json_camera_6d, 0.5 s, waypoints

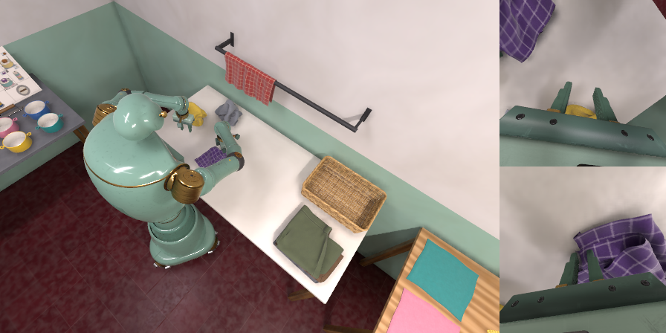R -163 -105 1535, -6 51 86, 28 84 -47, 17. L -381 -225 1469, -7 51 86, -96 -26 8, 41. Base. Camera 1288, 6 -51 -86
{"right": {"position": [-0.163, -0.105, 1.535], "rotation": [0.959, -0.212, 0.188, 0.278, 0.836, -0.474], "gripper": 0.017}, "left": {"position": [-0.381, -0.225, 1.469], "rotation": [-0.258, 0.820, -0.510, -0.964, -0.257, 0.075], "gripper": 0.041}, "base": [0.000, 0.000, 0.000]}

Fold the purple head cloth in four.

{"right": {"position": [-0.164, -0.106, 1.535], "rotation": [0.960, -0.215, 0.181, 0.277, 0.836, -0.474], "gripper": 0.008}, "left": {"position": [-0.381, -0.225, 1.469], "rotation": [-0.259, 0.820, -0.511, -0.963, -0.258, 0.074], "gripper": 0.041}, "base": [0.000, 0.000, 0.000]}
